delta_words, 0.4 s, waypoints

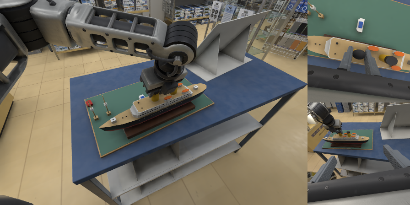R 382 115 139, -59 40 70, 74 -8 67, 110. L 5 297 335, -21 90 39, 88 0 48, 27. Base. Head 13 46. Camera 446, 0 72 69, 100 0 0

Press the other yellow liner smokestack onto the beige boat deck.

R right 0 L down 15 close 10 B500500500
